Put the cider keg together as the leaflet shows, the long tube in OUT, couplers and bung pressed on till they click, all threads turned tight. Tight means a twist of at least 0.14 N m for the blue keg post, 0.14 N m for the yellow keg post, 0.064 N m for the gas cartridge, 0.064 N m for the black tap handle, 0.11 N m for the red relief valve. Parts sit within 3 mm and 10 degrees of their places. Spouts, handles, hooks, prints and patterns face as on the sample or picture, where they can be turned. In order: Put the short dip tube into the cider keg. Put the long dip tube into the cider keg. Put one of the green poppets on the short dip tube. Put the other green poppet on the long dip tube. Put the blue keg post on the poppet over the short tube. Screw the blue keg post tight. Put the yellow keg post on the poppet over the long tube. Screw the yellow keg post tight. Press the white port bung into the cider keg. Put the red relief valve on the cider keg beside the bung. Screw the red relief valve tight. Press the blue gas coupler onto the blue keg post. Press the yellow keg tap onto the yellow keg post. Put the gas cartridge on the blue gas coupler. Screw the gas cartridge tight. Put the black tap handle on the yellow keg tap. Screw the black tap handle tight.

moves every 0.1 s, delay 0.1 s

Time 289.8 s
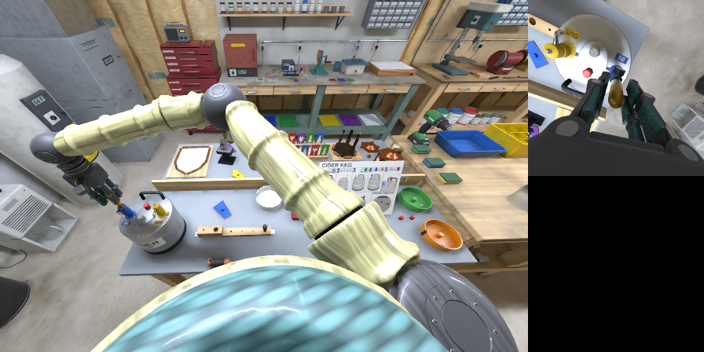C548 R356635346500600500403500474030e474555360 E480548

R501500499500449499500
R500501500500452500485e500508502
R499500500500467500500
R500500500500484500500
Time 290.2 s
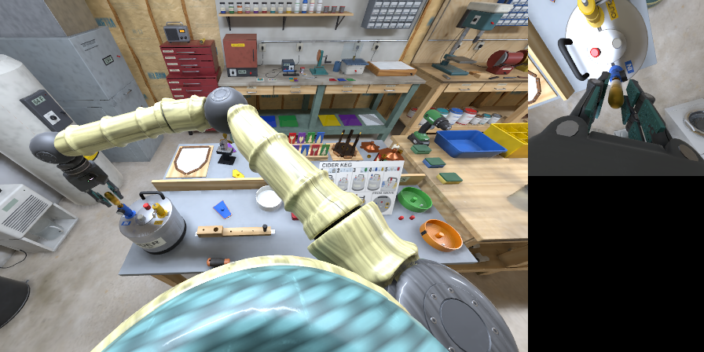C547 R356635346500600500448500414029e474558361 E480548

hold
hold
R500500500500500500495
hold
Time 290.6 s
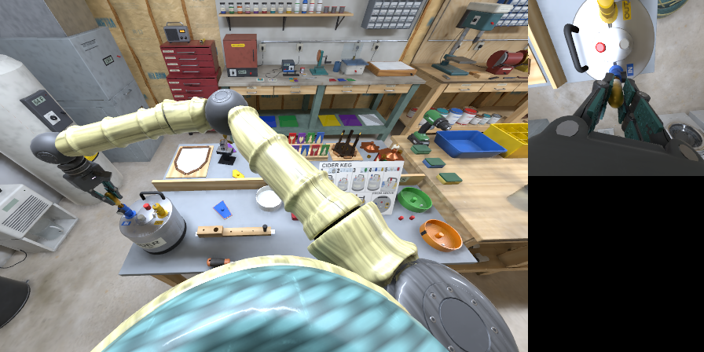C547 R356635346500600500461500408019e474559361 E480548

hold
R500500500500522500500e501499500
R500500500500544500500e500496499
R500500500500551500500
